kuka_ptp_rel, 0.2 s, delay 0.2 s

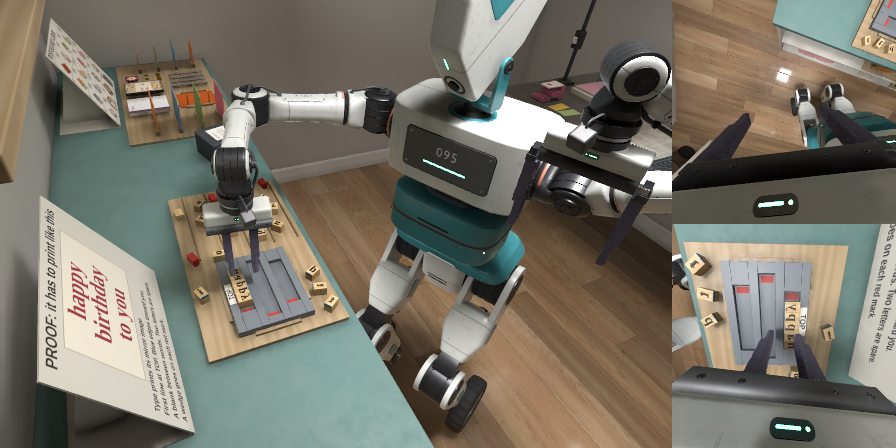R joints 93 47 -87 93 -88 95 -10, 500 -250 78, 1 0 -100, 83 -55 0, 38. L joints 150 58 -100 111 -43 115 -118, 280 265 335, 0 0 -100, 0 -100 0, 128. Torso joints 272. Base. Camera 928 331 779, -61 -48 -63, -64 76 5

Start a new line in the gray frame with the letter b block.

R: PTP_REL {A1 -0.19, A2 9.24, A3 0.73, A4 6.54, A5 0.25, A6 0.58, A7 3.82}
